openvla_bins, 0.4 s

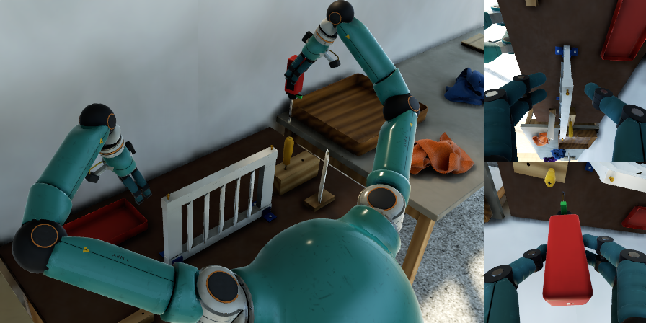R 159 -254 1578, -42 56 71, -57 45 -69, 36, tips 0 -26 145, 12 27 146, -12 27 146. L -259 66 1291, 17 64 75, -66 -49 58, 48, tips 0 33 146, 12 -32 146, -12 -32 146. Base. Camera 1935, 6 -80 -60

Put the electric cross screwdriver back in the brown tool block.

160 141 185 126 148 143 42 128 128 128 128 128 128 128 128 128 136 127 137 127 127 129 97 128 128 128 128 128 128 128 128 128 128 128 128
